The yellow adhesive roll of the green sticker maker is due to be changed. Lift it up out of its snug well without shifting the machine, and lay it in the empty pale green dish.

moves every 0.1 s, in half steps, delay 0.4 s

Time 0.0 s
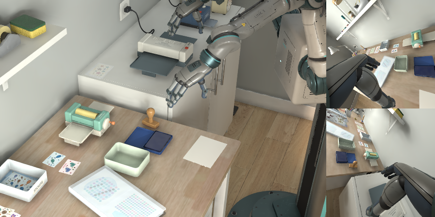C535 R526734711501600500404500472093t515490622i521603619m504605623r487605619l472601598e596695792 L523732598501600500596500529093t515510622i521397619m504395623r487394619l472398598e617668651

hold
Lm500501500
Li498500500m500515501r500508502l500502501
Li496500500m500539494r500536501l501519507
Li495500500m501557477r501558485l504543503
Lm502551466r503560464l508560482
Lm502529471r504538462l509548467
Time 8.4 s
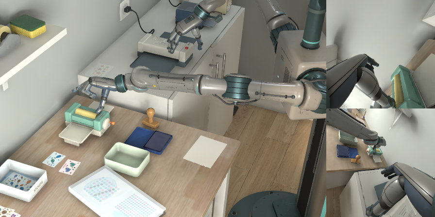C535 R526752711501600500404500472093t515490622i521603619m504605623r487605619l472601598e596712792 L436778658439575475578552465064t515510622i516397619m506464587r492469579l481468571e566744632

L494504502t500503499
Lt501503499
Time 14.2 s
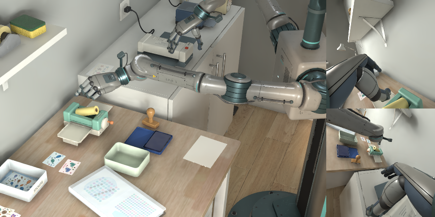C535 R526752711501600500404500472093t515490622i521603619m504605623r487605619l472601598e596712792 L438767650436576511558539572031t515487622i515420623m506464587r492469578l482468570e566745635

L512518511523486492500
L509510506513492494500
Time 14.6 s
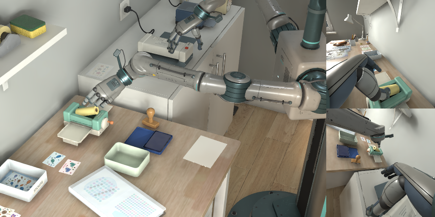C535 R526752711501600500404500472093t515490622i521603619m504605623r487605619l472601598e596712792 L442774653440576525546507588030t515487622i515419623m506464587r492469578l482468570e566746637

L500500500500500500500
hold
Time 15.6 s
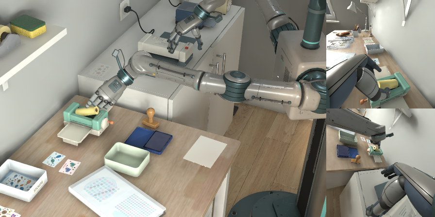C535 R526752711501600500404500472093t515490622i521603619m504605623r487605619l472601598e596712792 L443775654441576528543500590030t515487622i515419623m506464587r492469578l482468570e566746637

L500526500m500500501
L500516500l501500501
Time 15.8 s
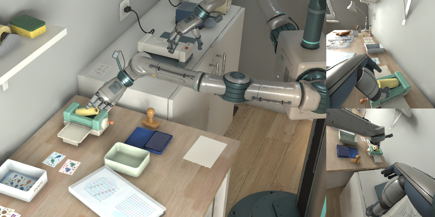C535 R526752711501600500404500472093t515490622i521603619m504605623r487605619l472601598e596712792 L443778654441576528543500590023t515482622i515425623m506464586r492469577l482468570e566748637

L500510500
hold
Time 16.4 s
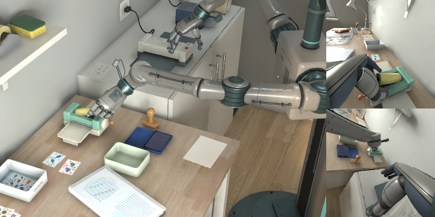C535 R526752711501600500404500472093t515490622i521603619m504605623r487605619l472601598e596712792 L443785654441576528543500590026t515484622i515422623m506464587r491469579l482468571e565750636

Lt500490500i500506500
Lt500501500
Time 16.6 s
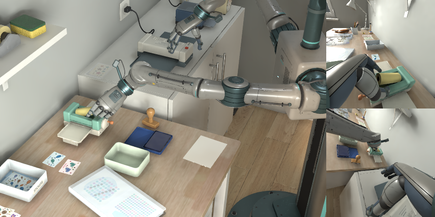C535 R526752711501600500404500472093t515490622i521603619m504605623r487605619l472601598e596712792 L443785654441576528543500590025t515483622i515423623m506464587r491469579l482468571e565750636

Lt501496498i501508499m500500499r500500498l500500499
Lt501490496i502514498m500502496r500501496l501501496
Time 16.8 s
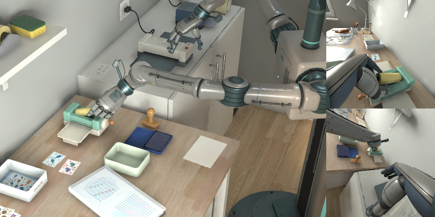C535 R526752711501600500404500472093t515490622i521603619m504605623r487605619l472601598e596712792 L443785654441576528543500590012t515475622i515431623m506464587r491469579l482468571e565750636

Lt501485495i502516497
Li502514497m500502496r500501496l502501496
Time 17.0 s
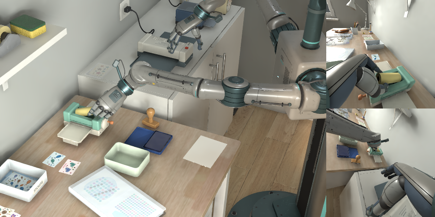C535 R526752711501600500404500472093t515490622i521603619m504605623r487605619l472601598e596712792 L443785654441576528543500590012t515474623i515431623m506464587r491469579l482468571e565750636

Lt502482495i502515497m500502496r500501496l502500496
Lm500502496r500501496l502500496
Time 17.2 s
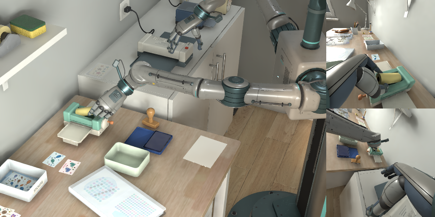C535 R526752711501600500404500472093t515490622i521603619m504605623r487605619l472601598e596712792 L443785654441576528543500590011t515475622i516434623m506464585r492469577l482468569e565750636

Lt502483495m500501496r500501496l501501496
Lm500501496r500501496l500501496
Li502514497m500501496r500501496l500501496
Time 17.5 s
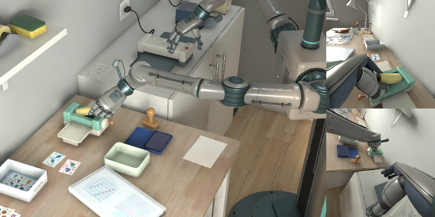C535 R526752711501600500404500472093t515490622i521603619m504605623r487605619l472601598e596712792 L443785654441576528543500590010t515475622i516435623m506466582r492470575l483469566e565750636

L500494500m500501496r500501496
L500486500m500501496r500501496l500500498
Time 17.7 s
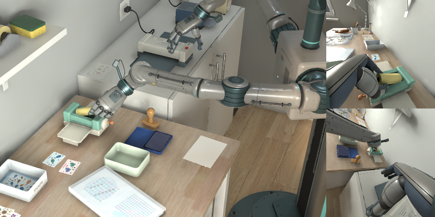C535 R526752711501600500404500472093t515490622i521603619m504605623r487605619l472601598e596712792 L443785654441576528543500590009t515475622i516435623m507467579r492471572l484469562e565750636

L503472501
L504460500m500500497r500500497l500499499
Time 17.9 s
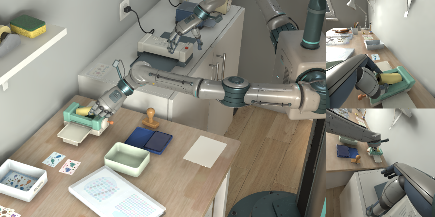C535 R526752711501600500404500472093t515490622i521603619m504605623r487605619l472601598e596712792 L443785654441576528543500590009t515475622i516435623m507468577r492471570l483470560e565750636

L506452498e503486486
L509450499e504484483
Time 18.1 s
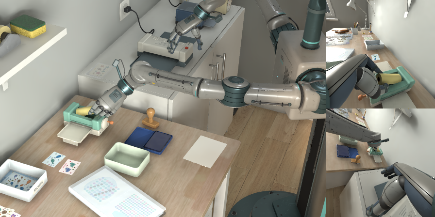C535 R526752711501600500404500472093t515490622i521603619m504605623r487605619l472601598e596712792 L443784654441576528543500590009t515475622i516435623m507468574r492472568l483470558e565750636

L511458498m500499498r500499498
L511470498
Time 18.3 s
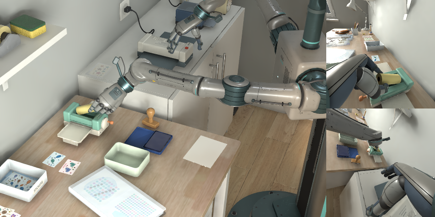C535 R526752711501600500404500472093t515490622i521603619m504605623r487605619l472601598e596712792 L443780654441576528543500590009t515475622i516435623m507469573r492472566l483470557e566748635

L507486500
L503494501
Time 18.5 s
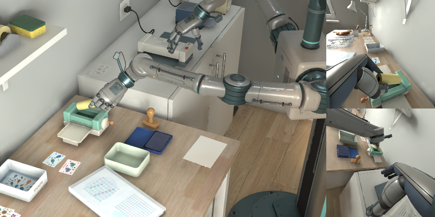C535 R526752711501600500404500472093t515490622i521603619m504605623r487605619l472601598e596712792 L444775654441576528543500590009t515475622i516435623m507468572r492472566l483469557e566746634

L502498499
hold
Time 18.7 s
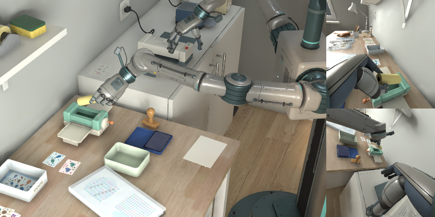C535 R526752711501600500404500472093t515490622i521603619m504605623r487605619l472601598e596712792 L446771654441576528543500590009t515475622i516435623m507468570r492471565l483469557e566744631

hold
hold
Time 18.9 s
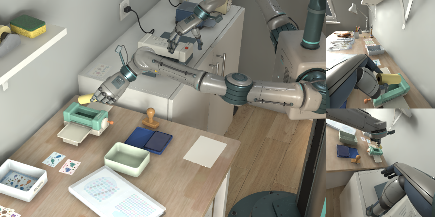C535 R526752711501600500404500472093t515490622i521603619m504605623r487605619l472601598e596712792 L446771654441576528543500590009t515475622i516435623m507467570r492471565l483469556e566744631

L509496485
L522494464
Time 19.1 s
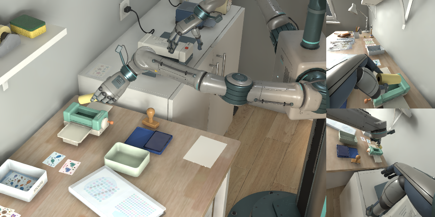C535 R526752711501600500404500472093t515490622i521603619m504605623r487605619l472601598e596712792 L446770654441576528543500590009t515475622i516435623m507467570r492471565l483469556e566744630

L536492441
L546494428499500498500
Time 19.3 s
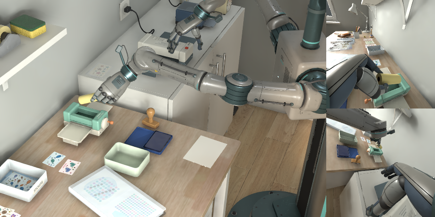C535 R526752711501600500404500472093t515490622i521603619m504605623r487605619l472601598e596712792 L446770654441576528543500590009t515475622i516435623m507467570r492471565l483469556e566744630

L551496417498498494500
L555500412496498491500
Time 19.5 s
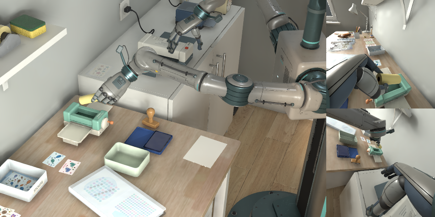C535 R526752711501600500404500472093t515490622i521603619m504605623r487605619l472601598e596712792 L448770650441576528543500590009t515475622i516435623m507467570r492471565l483469556e567743624

L556506409495498489500
L555512408495498489500
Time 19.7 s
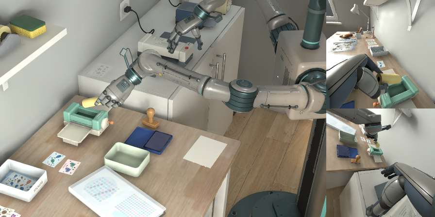C535 R526752711501600500404500472093t515490622i521603619m504605623r487605619l472601598e596712792 L453769643441576528543500590009t515475622i516435623m507467570r492471565l483469556e570741613

L554518410495498489500
L554524413495498489500e550508437
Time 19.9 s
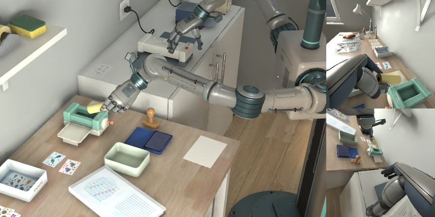C535 R526752711501600500404500472093t515490622i521603619m504605623r487605619l472601598e596712792 L459769633443578526542500591009t515475622i516435623m507467570r492471565l483469556e574740603

L547528425496500491500e543512449
L536528438497500492500e536512460
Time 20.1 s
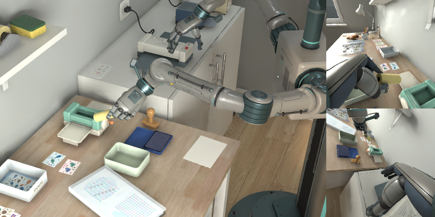C535 R526752711501600500404500472093t515490622i521603619m504605623r487605619l472601598e596712792 L465771623446580524541500591009t515475622i516435623m507467570r492471565l483469556e579739595

L525526458e523514473
L516522473e517512482
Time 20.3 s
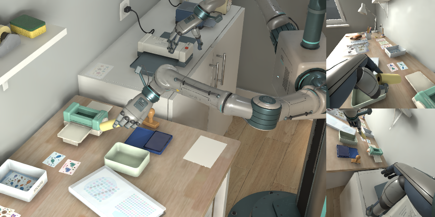C535 R526752711501600500404500472093t515490622i521603619m504605623r487605619l472601598e596712792 L471773614449583522540500591009t515475622i516435623m507467570r492471565l483469556e585740588

L509514487
L503506493
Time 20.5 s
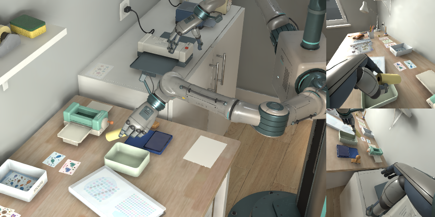C535 R526752711501600500404500472093t515490622i521603619m504605623r487605619l472601598e596712792 L476776607451584522541500591009t515475622i516435623m507467570r492471565l483469556e589741583

L502502499
hold
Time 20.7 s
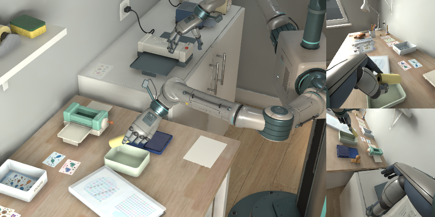C535 R526752711501600500404500472093t515490622i521603619m504605623r487605619l472601598e596712792 L477779604452585521541500591009t515475622i516435623m507467570r492471565l483469556e591743581

hold
hold
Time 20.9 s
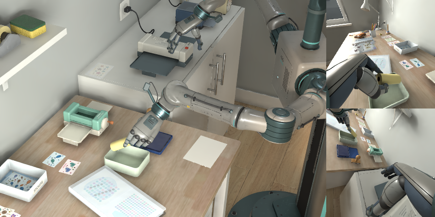C535 R526752711501600500404500472093t515490622i521603619m504605623r487605619l472601598e596712792 L478780603452585521540500591009t515475622i516435623m507467570r492471565l483469556e592743581

L500508500
L500520500
L500532500
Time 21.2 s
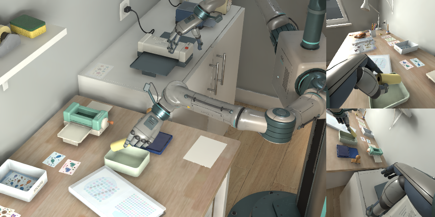C535 R526752711501600500404500472093t515490622i521603619m504605623r487605619l472601598e596712792 L478780603452585521540500591009t515475622i516435623m507467570r492471565l483469556e592743581

L500536500
L500536500
